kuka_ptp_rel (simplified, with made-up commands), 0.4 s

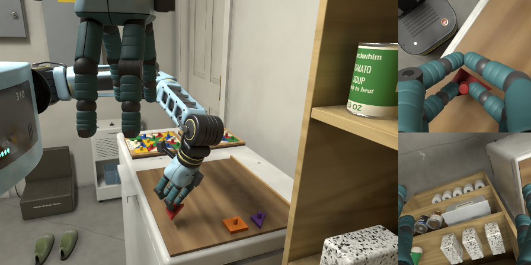R joints -17 137 46 90 136 -105 -57, 406 -268 398, 0 0 -100, 0 100 0, 112, tips 19 -66 131, 19 66 131, -19 66 131, -19 -66 131. L joints 96 13 -106 78 -70 99 117, 428 74 74, -34 25 -91, 59 81 0, 0, tips 19 6 130, 19 -7 130, -19 -13 131, -19 11 131. Torso joints 682. Base. Camera 474 -575 473, 4 95 -32, 100 -3 2

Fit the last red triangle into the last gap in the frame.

R: PTP_REL {A1 0.01, A2 0.06, A3 0.03, A4 0.01, A5 0.04, A6 0.00, A7 0.06}
L: PTP_REL {A1 4.24, A2 12.08, A3 -0.71, A4 15.01, A5 -3.01, A6 1.58, A7 -6.78}
